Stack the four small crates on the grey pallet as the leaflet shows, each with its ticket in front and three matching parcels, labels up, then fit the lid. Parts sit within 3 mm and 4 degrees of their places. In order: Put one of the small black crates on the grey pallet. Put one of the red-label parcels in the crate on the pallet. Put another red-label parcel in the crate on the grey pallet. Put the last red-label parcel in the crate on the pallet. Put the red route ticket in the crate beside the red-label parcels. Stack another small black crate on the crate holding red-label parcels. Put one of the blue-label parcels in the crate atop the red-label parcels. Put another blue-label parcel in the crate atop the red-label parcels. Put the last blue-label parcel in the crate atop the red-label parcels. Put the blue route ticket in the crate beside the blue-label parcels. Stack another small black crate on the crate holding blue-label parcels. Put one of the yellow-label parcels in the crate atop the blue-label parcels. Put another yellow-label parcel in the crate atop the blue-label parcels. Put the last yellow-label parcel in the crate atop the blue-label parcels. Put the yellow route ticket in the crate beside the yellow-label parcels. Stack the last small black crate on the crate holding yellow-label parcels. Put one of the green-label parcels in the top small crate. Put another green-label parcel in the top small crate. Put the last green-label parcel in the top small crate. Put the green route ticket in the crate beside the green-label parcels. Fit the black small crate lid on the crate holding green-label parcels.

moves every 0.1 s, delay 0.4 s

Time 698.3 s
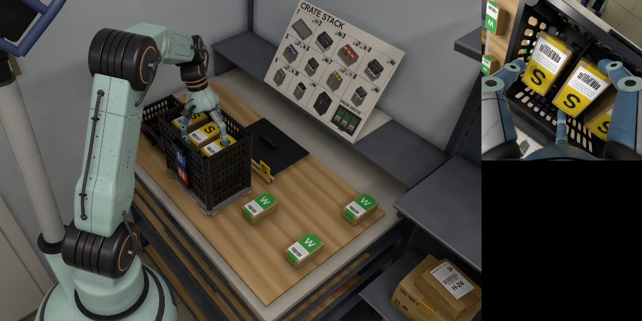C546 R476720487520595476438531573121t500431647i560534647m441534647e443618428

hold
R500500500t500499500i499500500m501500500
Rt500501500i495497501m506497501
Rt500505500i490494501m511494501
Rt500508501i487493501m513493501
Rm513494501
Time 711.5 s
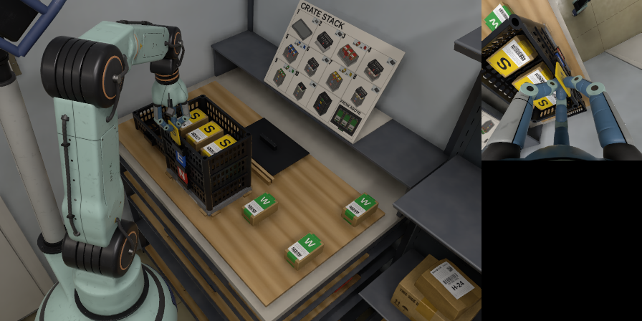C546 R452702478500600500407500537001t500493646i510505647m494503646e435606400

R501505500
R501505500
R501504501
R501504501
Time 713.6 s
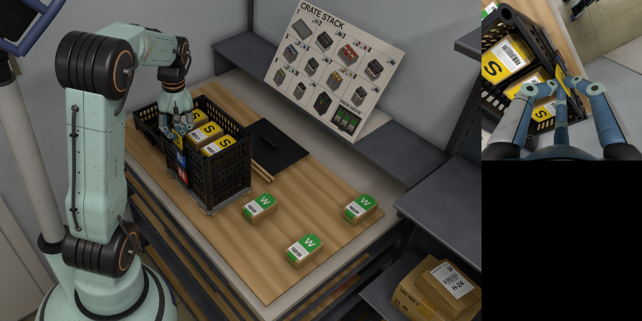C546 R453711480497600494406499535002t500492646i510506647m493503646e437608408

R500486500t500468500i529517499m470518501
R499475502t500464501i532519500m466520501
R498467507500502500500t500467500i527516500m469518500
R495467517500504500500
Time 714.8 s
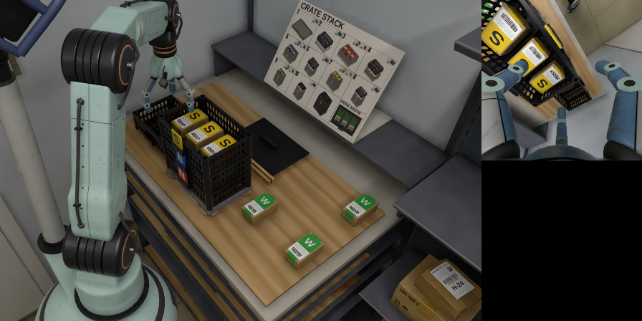C546 R448696499498600496412501548114t500435647i557533647m443533647e436611415

R486520546502510499500
R488525540502509499500
R491530531502507500500
R492538525502505500500
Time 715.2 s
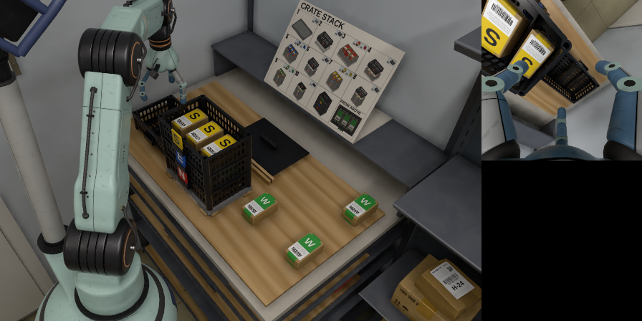C546 R442704519499600497421501561114t500435647i557533647m443533647e436621434

R493545524502505500500
R494549523501505500500
R494548522501505500500
R494546520502505499500
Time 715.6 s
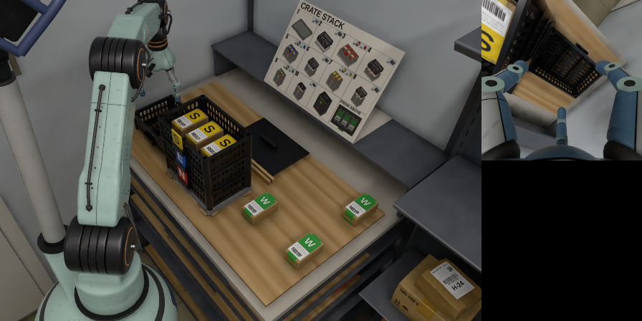C546 R437716535500600498429501571115t500435647i557533647m443533647e433634449

R494542518502504499500
R496532513501502500500
R498520507
R500508502501501500500
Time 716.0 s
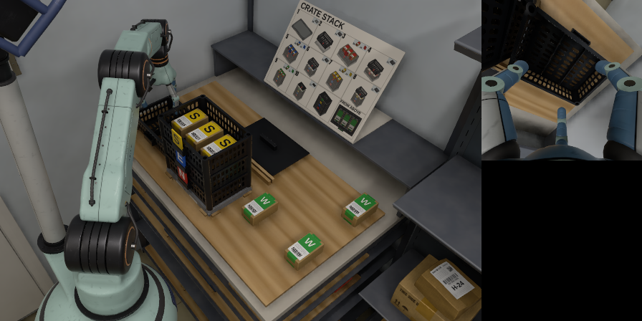C546 R434736545500600499435501576115t500435647i557533647m443533647e432648460

R500503500
hold
hold
hold
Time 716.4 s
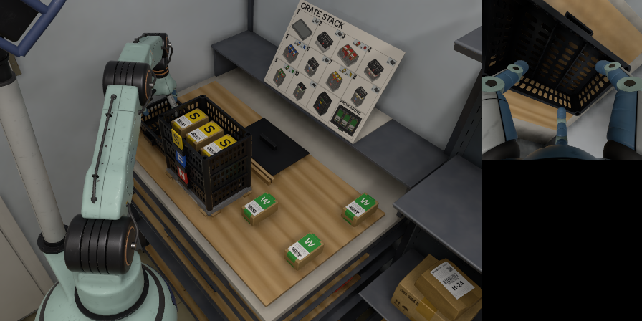C546 R433748549500600500437500578115t500435647i557533647m443533647e431659466

R501506500500499500500
R502514501
R502526501
R501534501
R500536500
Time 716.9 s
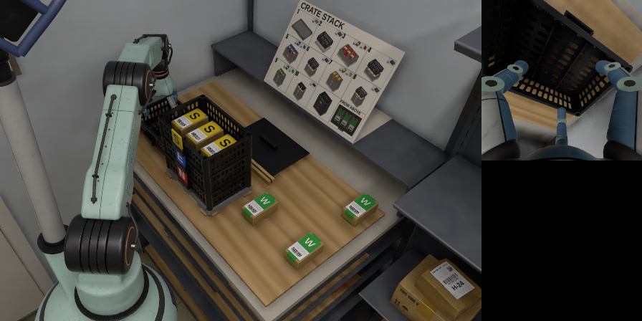C546 R433748549500600500437500578115t500435647i557533647m443533647e431659466

R500531500500500500500
R500522500
R501513500
R501506500
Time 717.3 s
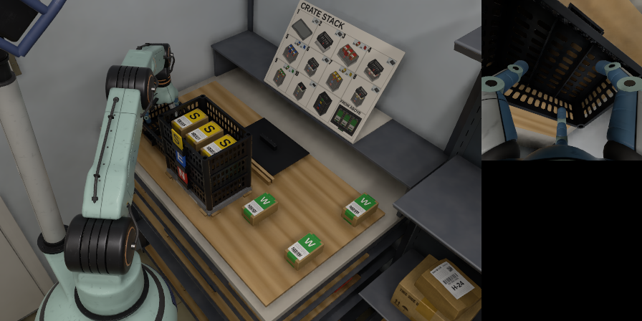C546 R433758549500600500437500577115t500435647i557533647m443533647e431664468

R500502500
hold
hold
Rt500509500i496497500m504498500
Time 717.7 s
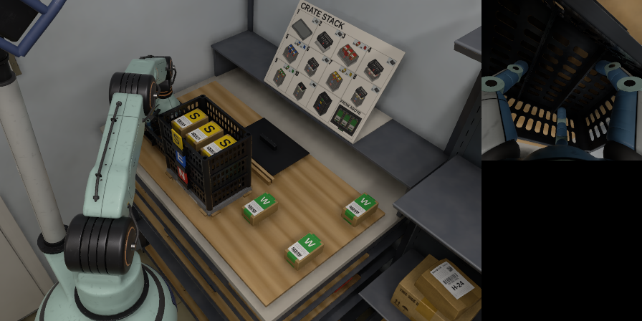C546 R433768549500600500437500577115t500435647i557533647m443533647e431670470

Rt500515500i490494500m510494500
Rt500513500
Rt500496500i490494500m503498500
Ri496496500m500499500
Rt500501500i497496500m505496500
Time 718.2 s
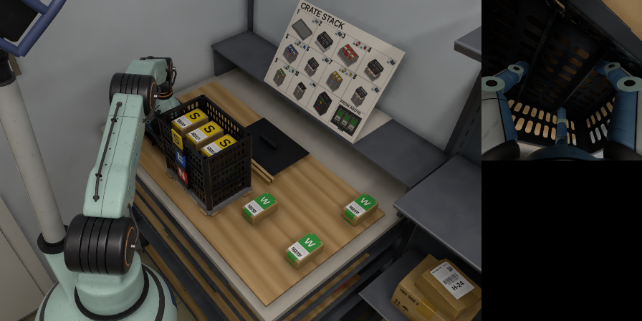C546 R433769549500600500437500577110t500438647i555532647m445532647e431670470

Rt500509500i493495500m511493500
Rt500512500i488492499m515491499
R500499500i487492499m512492499
R500496500t500517499i486489498m512490498
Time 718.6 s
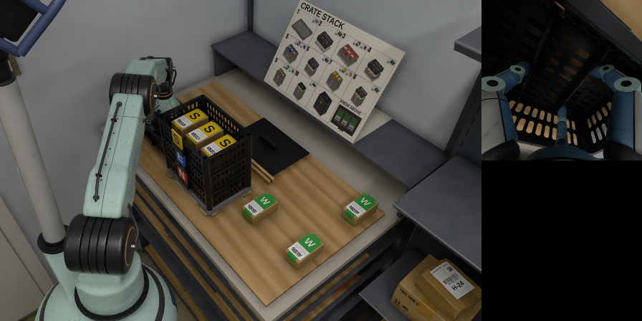C546 R433769549500600500437500577101t500438647i547528647m449530647e431670470

R500491500t500518499i490489499m509490499
R500484499500499500500i493489499
R500476499t500516500m507488499
R500462500i494487499
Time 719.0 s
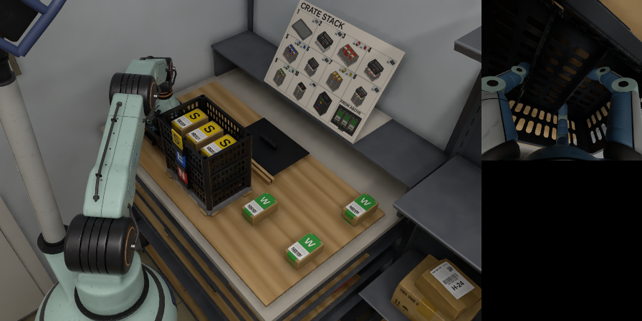C546 R433769549500600500437500577089t500439647i541527646m459527647e431670470

R500452500
R500446499m505487498
R500444499
R500444500t500517499i495487498m504487499
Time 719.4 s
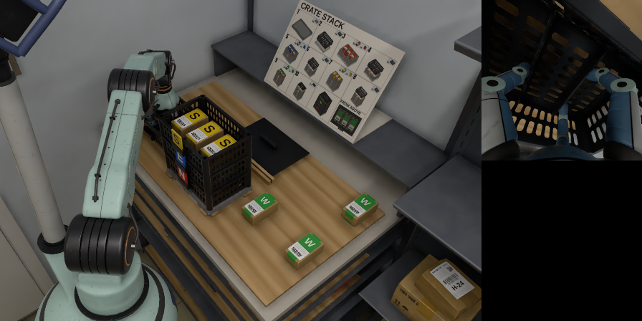C546 R433761549500600500436500577088t500440647i539527647m460527646e431666469

R500445500
R500445500
R500444499i497488498m504488499
R500448499
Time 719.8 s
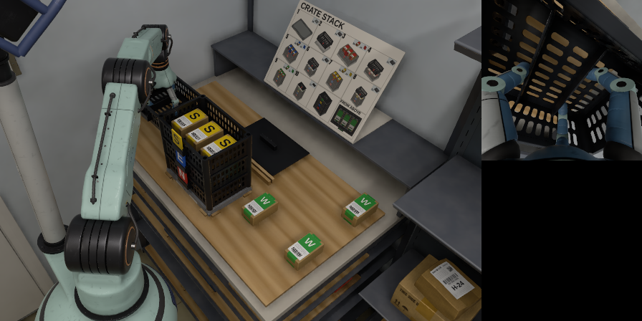C546 R433737549500600501436500577088t500439647i539526647m459526646e431656465

R501450497
R507457489i497488499m503488499
R514467479
R521477468
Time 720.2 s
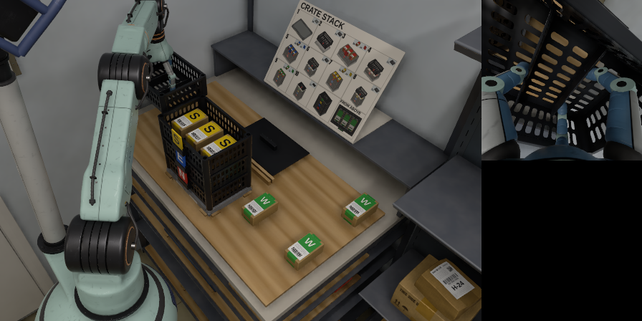C546 R433713549500600501436500577088t500439646i539525646m459525646e430651462

R525485460
R528489456
R530490454
R530492455
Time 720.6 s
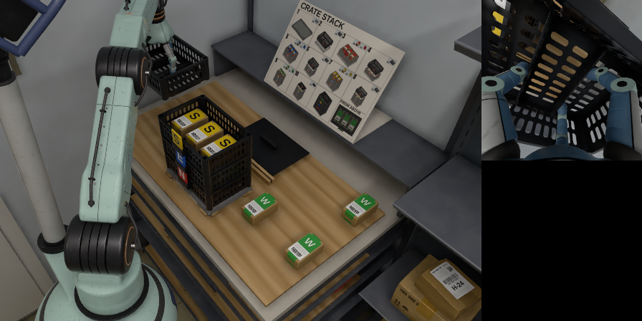C546 R437697543500600500436500577088t500439646i540525646m459525646e432645458

R530493455
R530494455
R529495455
R526503460
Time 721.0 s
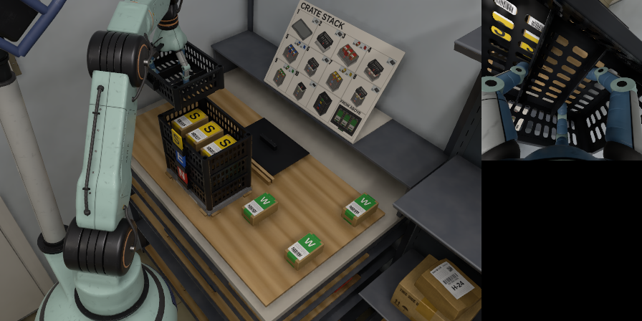C546 R450692524500600501436499577088t500439646i540525646m459525646e437625440

R522513467
R515526479
R509533488499501499500
R503529495
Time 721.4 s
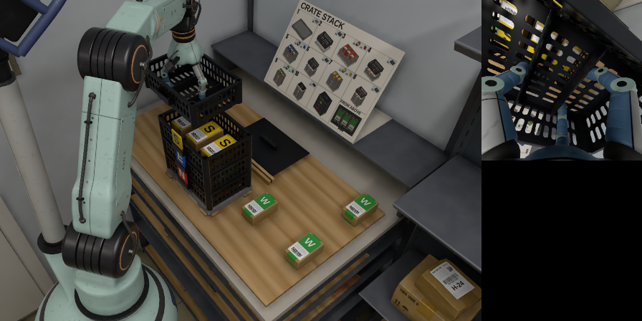C546 R462690505500600501436499577088t500439646i540525646m459525646e440615423

R501520499
R500509500
hold
hold
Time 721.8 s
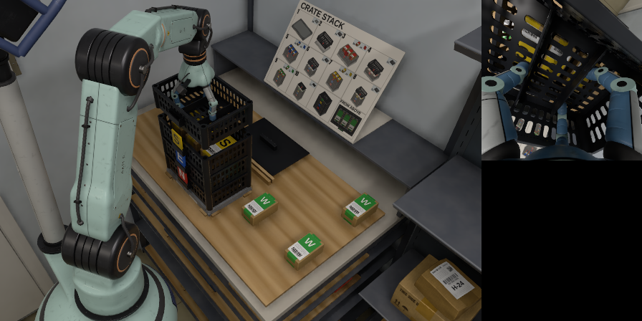C546 R468702496500600500437500577088t500439646i540525646m459525646e442612417

hold
R500500500
hold
hold
hold
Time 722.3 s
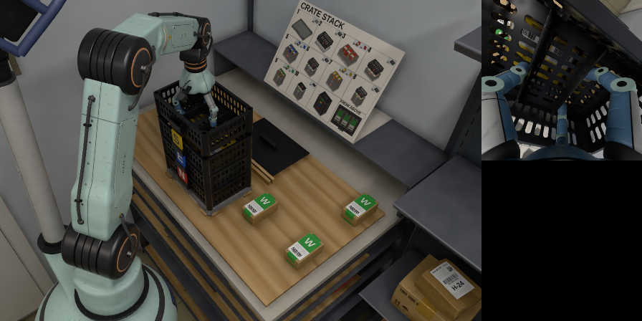C546 R468706496501600500437500577088t500439646i540525646m459525646e443613418

R499500500
R499503500500501501500
R499505500500502502500
R500505500
R500505500
R500505500
R500505500
R500503499
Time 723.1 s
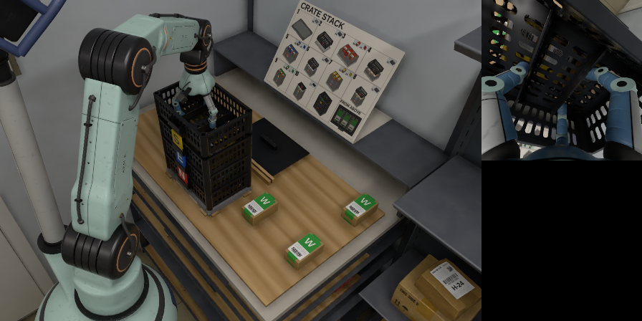C546 R468707496499600500438499578088t500439646i540525646m459525646e443613419

hold
hold
R500500500t500517500i495493499m504493499
Rt500507501i498495500m501496500
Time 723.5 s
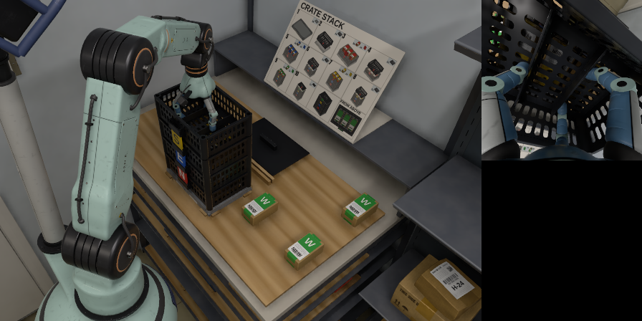C546 R468710496499600500438499579088t500439646i540525646m459525646e443614420

Rt500499500i501500500m499500500
Rt500497500i503501500m498501500
Rt500496500i505502500m496502500
Rt500491500i516507500m486507500
Rt500494500i516507500m485506500
Rt500501500i511504500m490504500
Rt500506500i503501499
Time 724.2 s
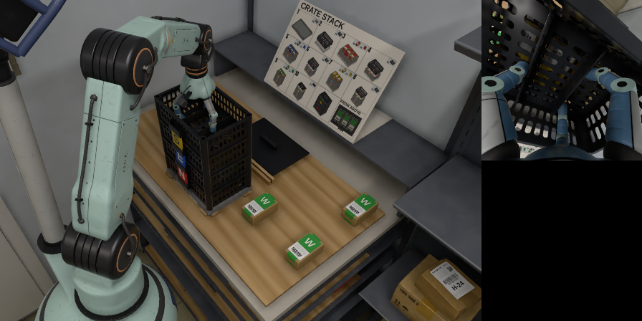C546 R468710496499600500438499579091t500436646i540526647m458526646e443614420

Rt500506500i500499500
Rm501499500
R500495500
R500488500
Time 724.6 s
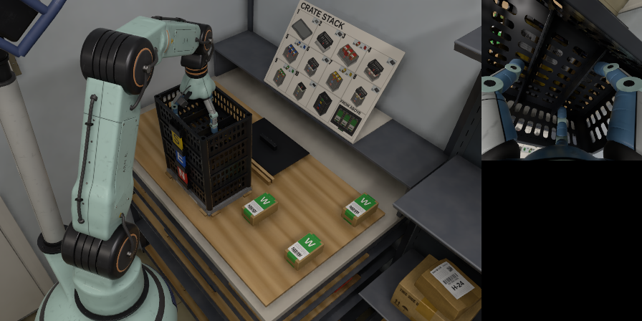C546 R468710496499600500438499579116t500430646i555533647m445532647e443614420

R499474500
R499461499
R501454499
R504454498
R514460496
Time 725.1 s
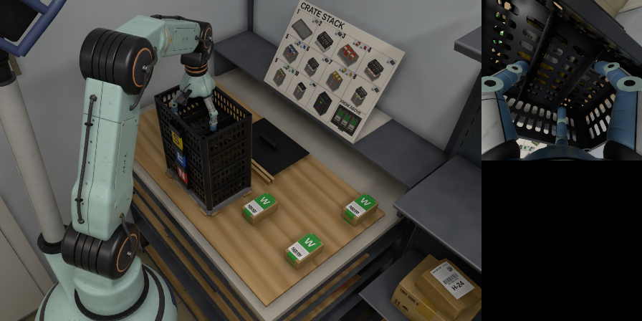C546 R468708496499600500438499579111t500436646i555532647m445532647e443613419

R525470493
R537484490
R544498487
R549507486
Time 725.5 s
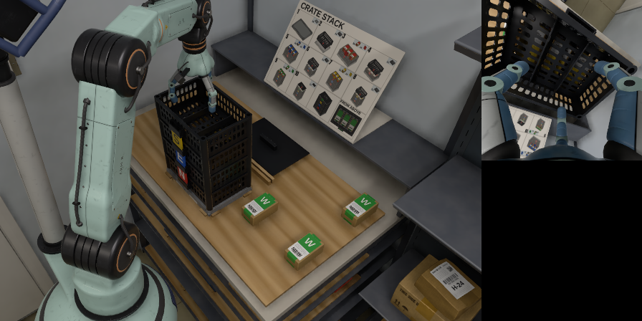C546 R468689496499600500438499579111t500436646i555532647m445532647e441611414

R551509485
R552512485
R551513485
R550514485
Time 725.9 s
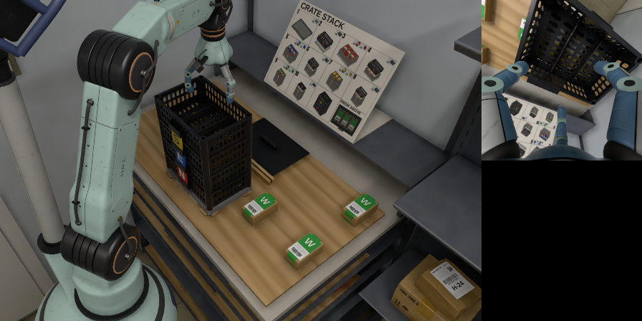C546 R483681492498600500438499579111t500436646i555532647m445532647e445611414

R548514486
R546519487
R541525488
R539531489
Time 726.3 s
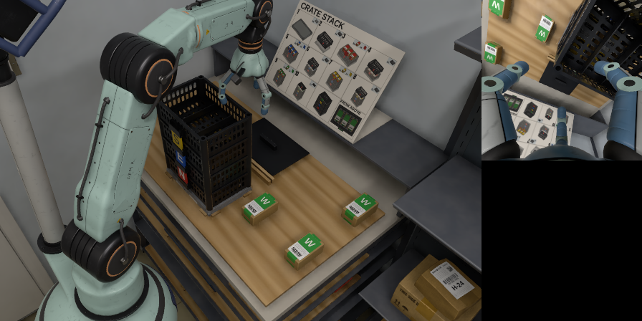C546 R505686485498600500438499579111t500436646i555532647m445532647e454615416

R539534489
R539535489
R539536488
R538537489
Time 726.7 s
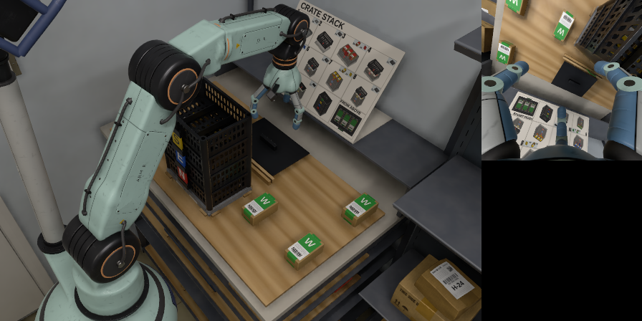C546 R525694479498600500438499578111t500436646i555532647m445532647e465621418

R538538489
R538539489500499498500
R538539489
R537539489
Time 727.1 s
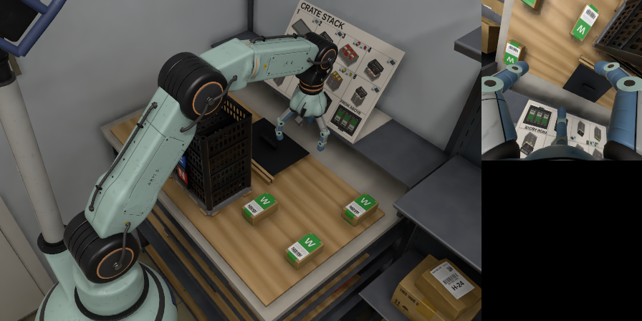C546 R542710474498600500438499579111t500436646i555532647m445532647e476629421

R537539490
R537539490
R537539489
R535537490
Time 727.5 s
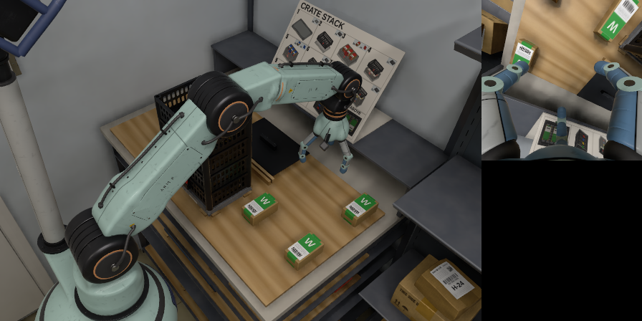C546 R558726469499600500437500578111t500436646i555532647m445532647e488642423

R531536491
R522530494
R512522497
R504511500
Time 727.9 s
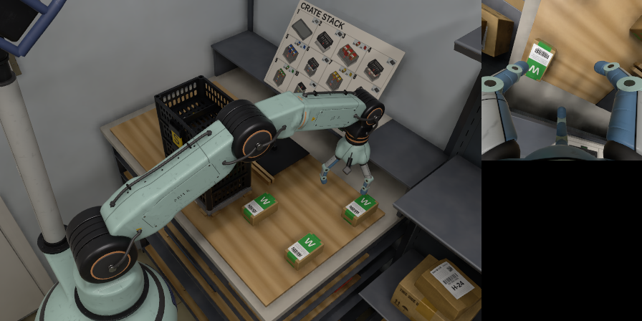C546 R574743464499600499437500578111t500436646i555532647m445532647e501661424

R501504501
hold
hold
R500500500
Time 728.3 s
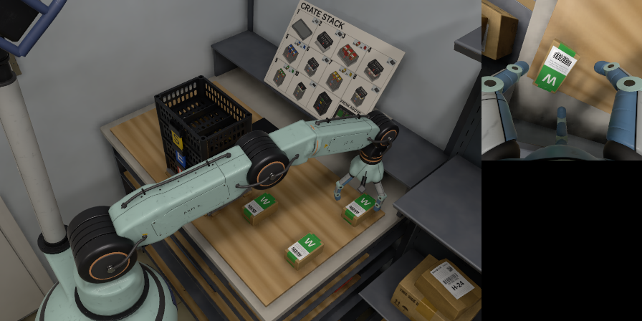C546 R584756461499600500437500578111t500436646i555532647m445532647e507680423

hold
hold
R500501500t500508500i493496500m507496500
R500502499t500511500i490494500m510494500
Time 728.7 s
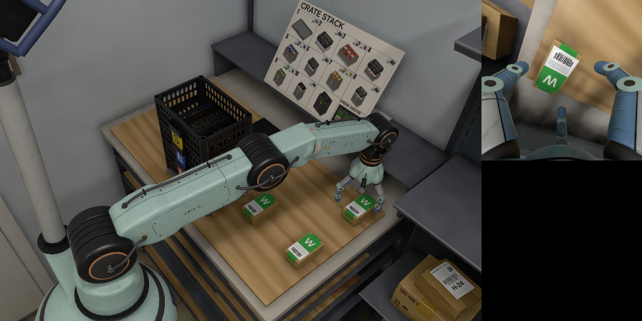C546 R584757461500600500437500578111t500436646i555532647m445532647e508681423

R500504499501501500500t500510500i491495500
R500505499t500499500i498499500m502499500
R500507498t500503501i494497500m506496500
R500509499t500499500i499499500m501500500
R500509499t500503500
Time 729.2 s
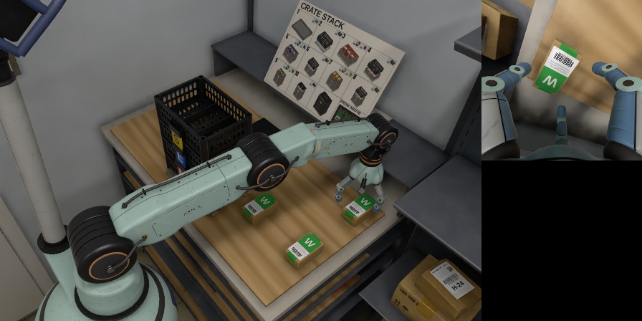C546 R584758461500600500437500578099t500442646i550529647m450529647e508681423

R500509500500500499500t500499500i498499500m501500500
R500508500t500505500i493496499m507496499
R500506500t500502500i500501500m499500500
R500506500
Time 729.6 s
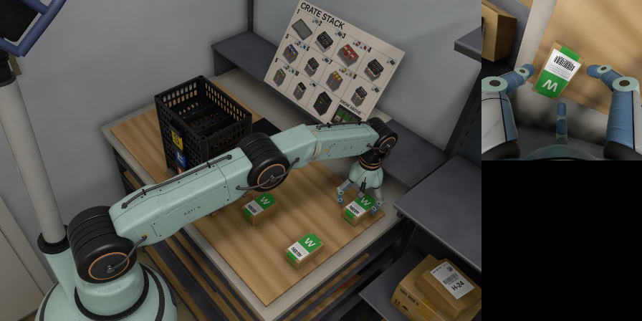C546 R584761461500600501438500579087t500446647i544525647m456525647e508681423

R500504500
R500502500
R500502500i501500500
hold
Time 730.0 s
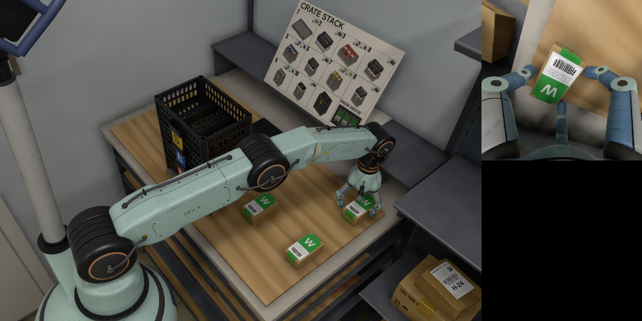C546 R584764461501600501438500579081t500449647i541523646m459524646e508681423

hold
hold
Rt500512500i490494500m510494500
hold
